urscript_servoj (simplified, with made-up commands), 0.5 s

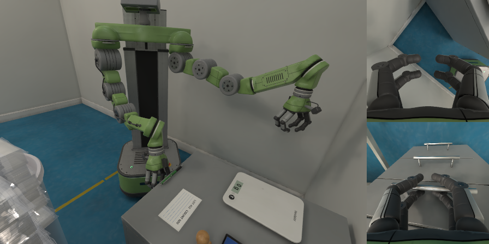R joints -29 10 40 56 141 106 41, 585 55 22, 31 7 -95, -67 73 -17, 15, tips 18 -16 146, 18 15 147, -18 15 147, -18 -15 146. L joints 40 86 -24 57 104 166 154, 553 598 258, 0 0 -100, 0 -100 0, 25, tips 18 21 131, 18 -21 130, -18 -21 130, -18 21 130. Torso joints 364. Camera 1094 42 581, -88 17 -44, 16 99 5
right: servoj([-0.5045, 0.1783, 0.6902, 0.9758, 2.4628, 1.8531, 0.7128])
right: rq_move(225)
right: set_thumb([0.018, -0.016, 0.146])
right: set_index([0.018, 0.015, 0.147])
right: set_middle([-0.018, 0.015, 0.147])
right: set_ring([-0.018, -0.015, 0.146])
left: servoj([0.7034, 1.4962, -0.4260, 0.9969, 1.8195, 2.8897, 2.6871])
left: rq_move(203)
left: set_thumb([0.018, 0.021, 0.131])
left: set_index([0.018, -0.021, 0.130])
left: set_middle([-0.018, -0.021, 0.130])
left: set_ring([-0.018, 0.021, 0.130])
set_torso([0.364])

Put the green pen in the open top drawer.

right: servoj([-0.4998, 0.1548, 0.6970, 0.9945, 2.4650, 1.8516, 0.7092])
right: set_ring([-0.018, -0.015, 0.147])
left: servoj([0.6873, 1.4830, -0.4190, 1.0058, 1.8231, 2.8790, 2.6841])
